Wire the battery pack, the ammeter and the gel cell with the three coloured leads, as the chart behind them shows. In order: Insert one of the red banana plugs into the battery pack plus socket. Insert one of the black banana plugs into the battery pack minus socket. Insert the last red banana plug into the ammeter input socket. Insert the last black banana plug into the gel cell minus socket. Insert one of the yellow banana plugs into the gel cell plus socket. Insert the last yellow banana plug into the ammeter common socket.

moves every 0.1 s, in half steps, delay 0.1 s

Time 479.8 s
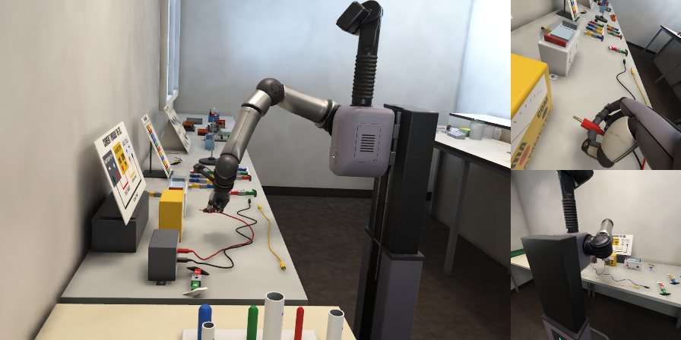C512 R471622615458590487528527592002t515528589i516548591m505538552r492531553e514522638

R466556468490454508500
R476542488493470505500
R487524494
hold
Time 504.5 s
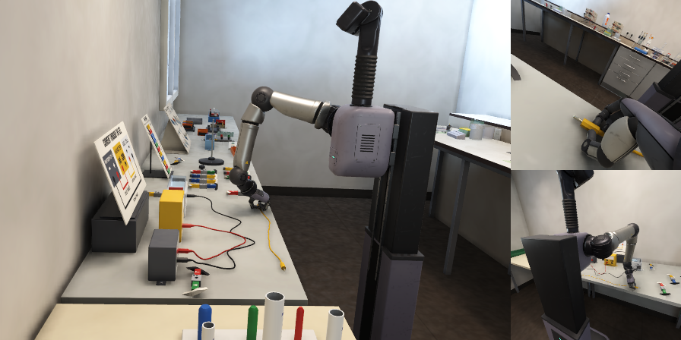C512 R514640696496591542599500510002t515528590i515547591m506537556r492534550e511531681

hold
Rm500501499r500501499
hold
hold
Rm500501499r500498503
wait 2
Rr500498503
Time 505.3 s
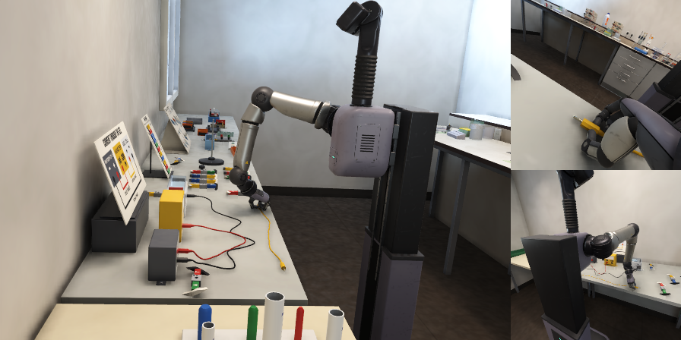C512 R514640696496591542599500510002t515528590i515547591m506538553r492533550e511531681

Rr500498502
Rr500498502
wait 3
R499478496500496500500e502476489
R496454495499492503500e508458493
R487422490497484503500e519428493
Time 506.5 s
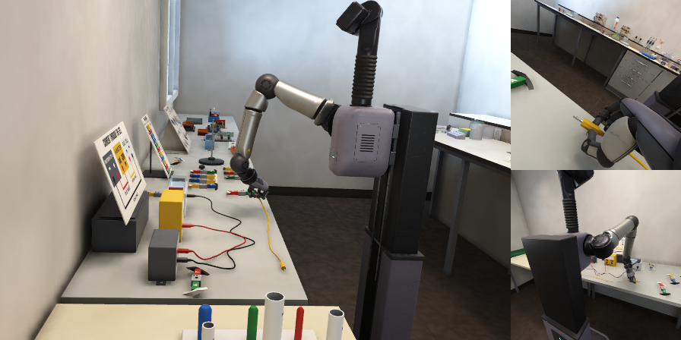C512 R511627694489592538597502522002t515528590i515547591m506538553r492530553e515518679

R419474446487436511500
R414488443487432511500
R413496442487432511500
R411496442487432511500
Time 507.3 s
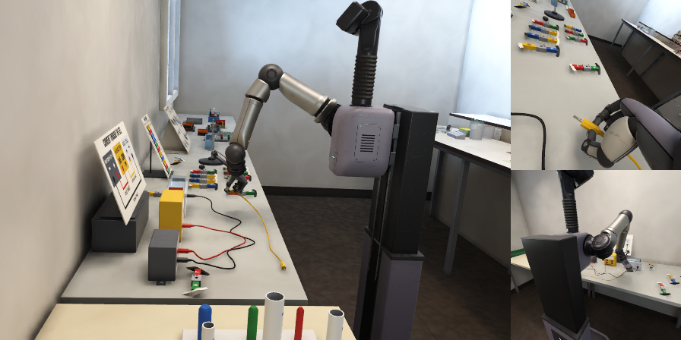C512 R483621677461592506558519579002t515528590i515547591m506538553r492530553e516511670

R410502445487432511500
R415518452487434511500
R422536464487436510500
R436550478488446509500
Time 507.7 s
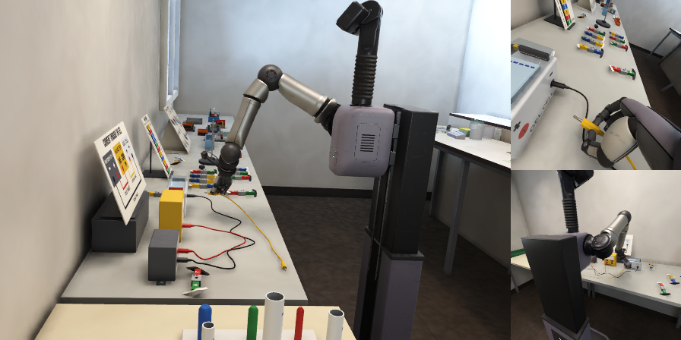C512 R469622667458589484525528593002t515528590i515547591m506538553r492530553e515512668

R453552488492458507500
R473540496496472506500
R489522498497486503500
hold
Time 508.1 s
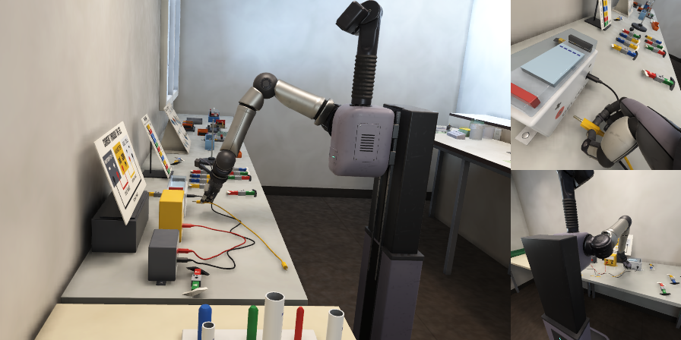C512 R460629664460586469499533594002t515528590i515547591m506538553r492530553e512519668

hold
hold
hold
R490498497
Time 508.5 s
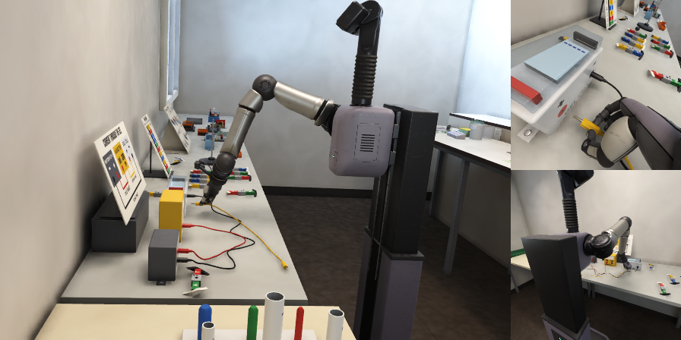C512 R460631664461586467496534594002t515528590i515547591m506538553r492530553e511520669

R481498495
R476498494
R478498493
R481498495
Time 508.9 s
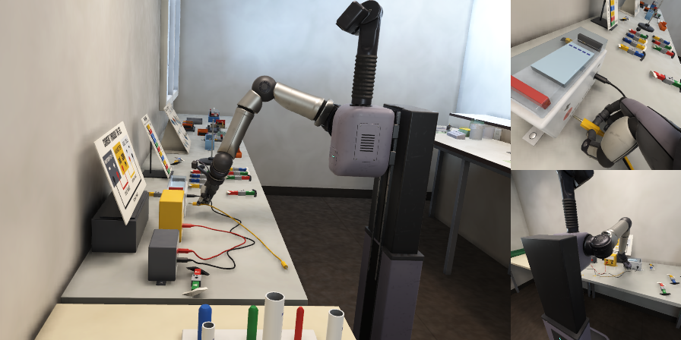C512 R457631664461586467496534594002t515528590i515547591m506538553r492530553e511521668

R483498496
R489498498
hold
hold
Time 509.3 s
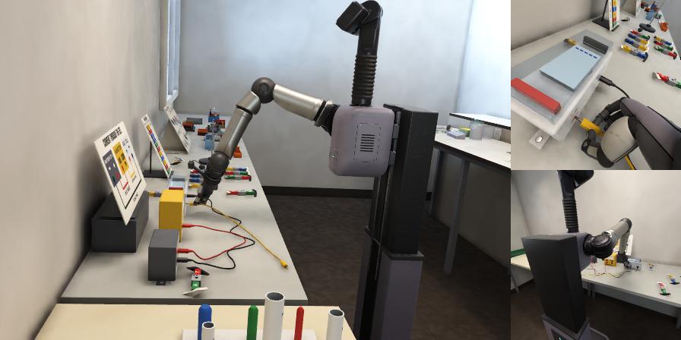C512 R454631663461586467496534594003t515528590i515547591m506538553r492530553e511523669

hold
hold
R497498497500502500500t500503499i500497499m499498509r500503502
R492496497500504500500t500507498i501494497m500498507r500503501
R488496496500508500500t501510496i502491495m500499503r500501499
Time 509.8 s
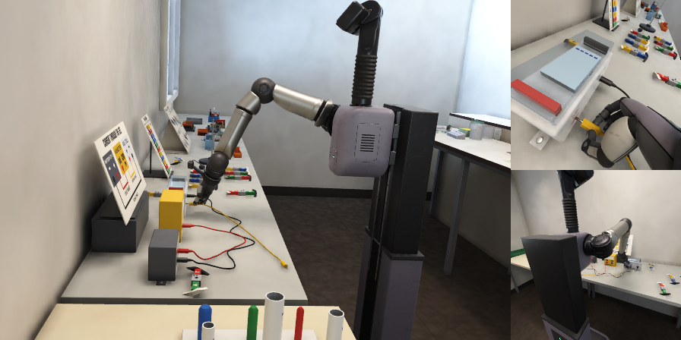C512 R454631663460586467497534594002t515527590i515548592m505537556r492532554e510523669

R486498497500510500500t501511495i502490494m500500498r500500497
R483498496500512500500t502513494i502488492
R483500496500514500500t503514493i502486491m500500497r500500497
R483498496500514500500t504516491i503485490
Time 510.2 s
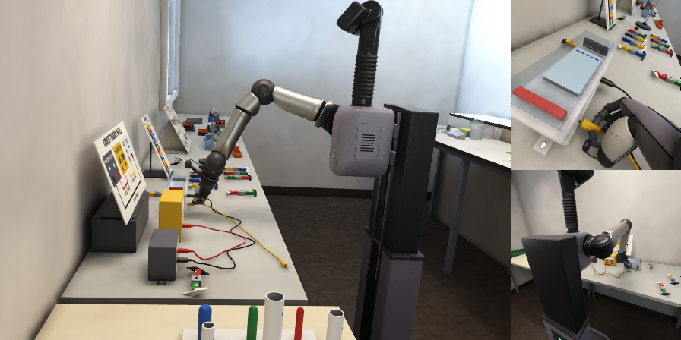C512 R452631663459586469502534594001t513529590i517547591m505536557r492532552e510524669

R483498494501512502500t504518490i502483489m500500498r500500498
R483498494501510502500t506520488i504482487m500501498r500501498
R483500496i504482488
R483498496500504500500
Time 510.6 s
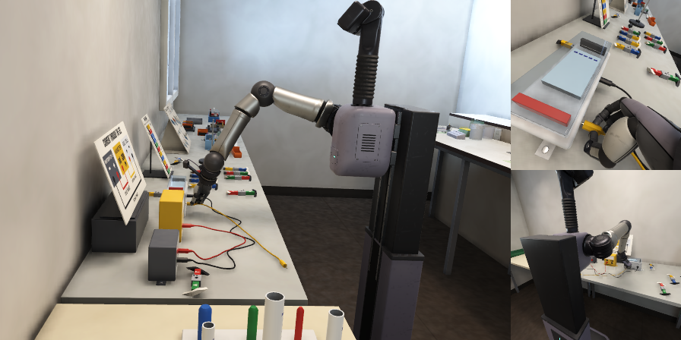C512 R451630663457586472508534594000t512529590i516547591m505537554r492533549e510526668

Rt506519488m500501499r500501499
R488498496
hold
hold
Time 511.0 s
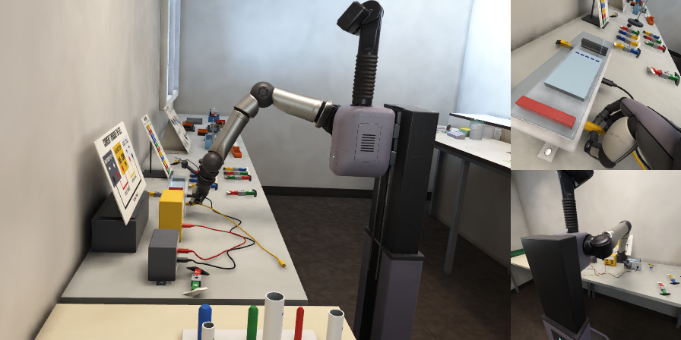C512 R450631663457586473509534593001t511529590i516547591m505538553r492534548e509527668

Rr500501499
hold
hold
hold
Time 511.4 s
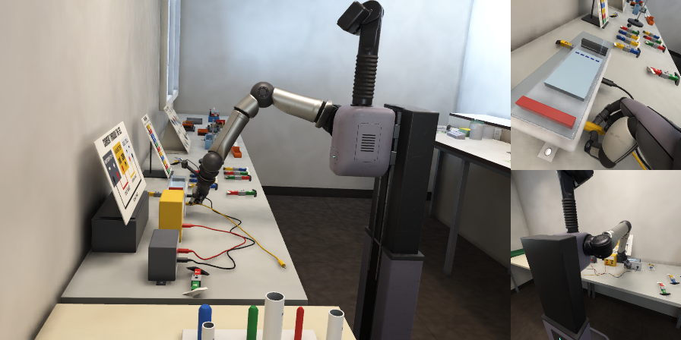C512 R450631663457586473510534593001t511529590i516547591m505538553r492535547e509527668

R497498497t503511494i502489494
R502498499t500501500i500498500
Rt500499500i500501500
R504496500t500497500i499502500
R516484502t500497499i499503499
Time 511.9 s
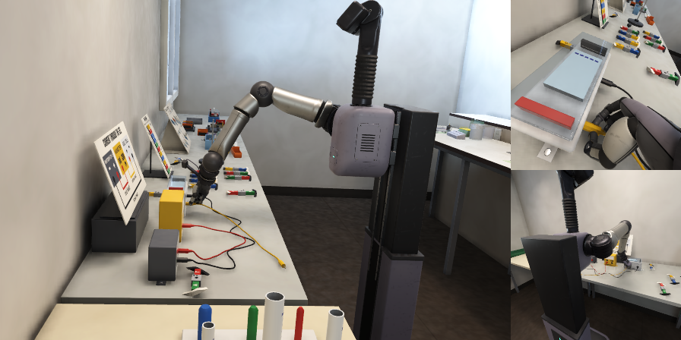C512 R450630663456586473509534593003t511528590i515549591m505538553r492535547e509526668

R530470505t501493501i499507500m500499502r500499502
R544456509t502494501i499508500m500499505r500499505e520444501
R551452510t502497501i499506501m500498506
R539462506t502500500i500502500m500499506r500499505
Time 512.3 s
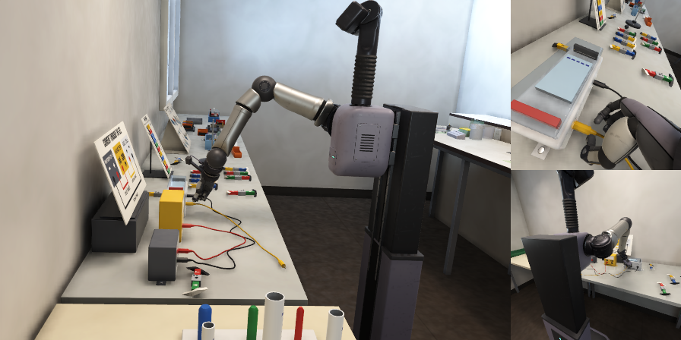C512 R454626664456586473509534593013t512521591i514556591m505537556r492534550e511521669

Rm500500505r500500504
R511490500
Rt501500500
Rm500500501
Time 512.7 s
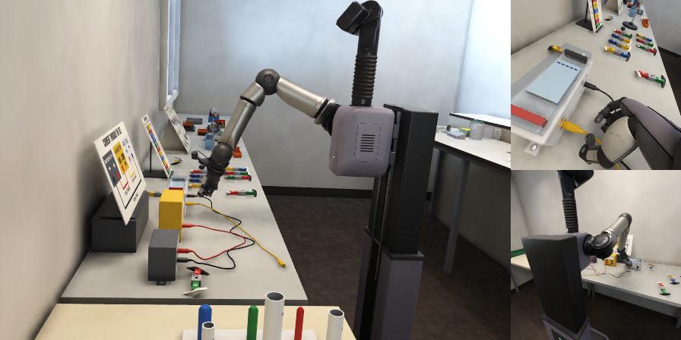C512 R458623665456586473509534593012t514522590i515557591m505536561r492534555e513515669

hold
R504498494501498502500
R519496471503484503500
R540496444504468505500
R564494415505454509500
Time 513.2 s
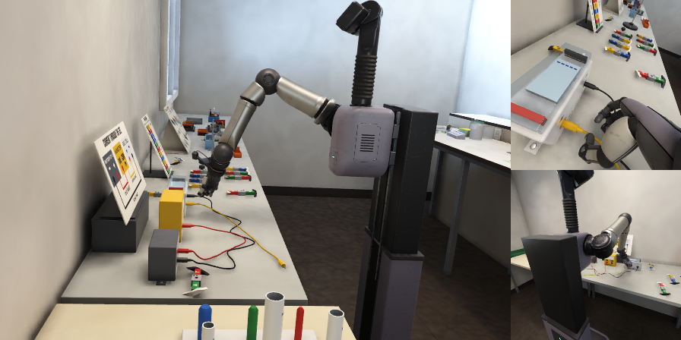C512 R459622664456586472507534594012t514522590i515557591m505536562r492534555e514515668

R579494399508442510500
R588496389508436510500
R590496384508434510500
R589496382506432510500
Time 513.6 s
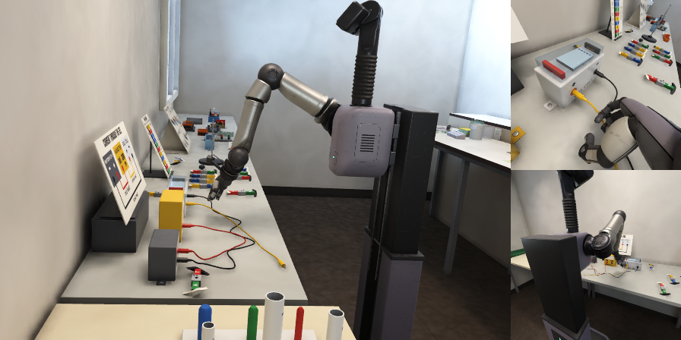C512 R470622650462585464479530593012t514522590i515557591m505536562r492534555e516510659

R588494380507432512500
R588494380507432512500
R588494380507432512500
R588494380506432510500
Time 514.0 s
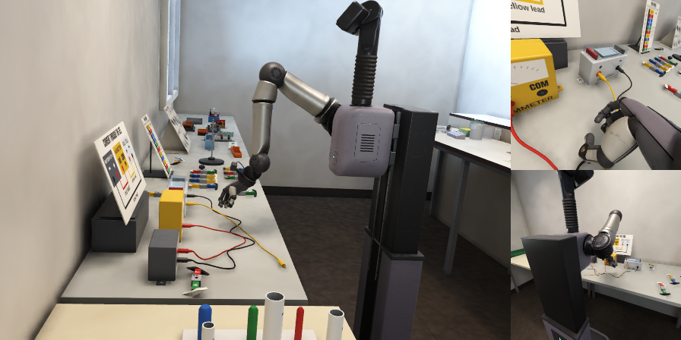C512 R484621631471585456445523580012t514522590i515557591m505536562r492534555e516509653

R588494380508432510500
R588494380508432510500e514508432
R589496382509432512500e505518451
R589496382507432512500e493530471
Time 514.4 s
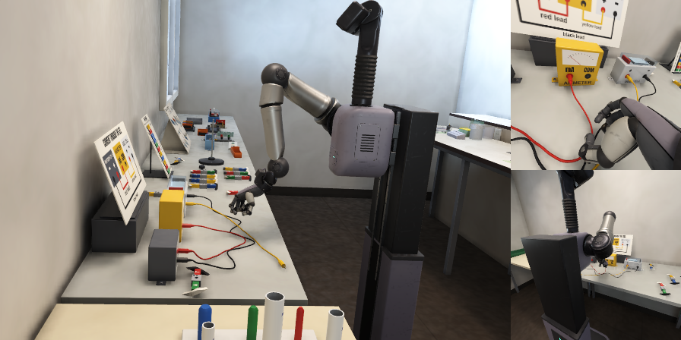C512 R498621612484586451418516556012t514522590i515557591m505536562r492534555e518510642

R589496382507432512500e489536476
R587498382506432510500e485544482
R585506381509430512500e479558485
R582526386509430512500e475580484
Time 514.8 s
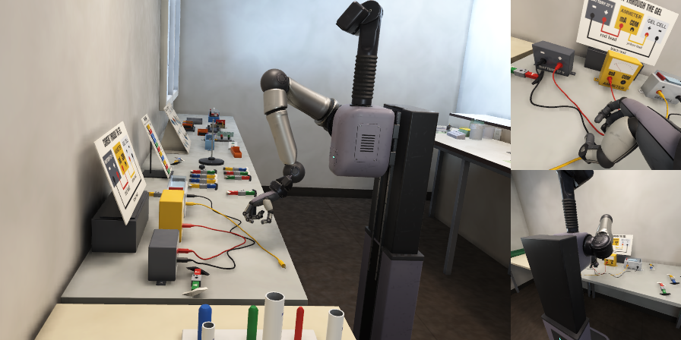C512 R512620593497587451403509522012t514522590i515557591m505536562r492534555e517515637

R575546396509430512500e473600485
R563558413506438510500e476606488
R549558434505448509500e480598497
R531542458502466506500e487570501
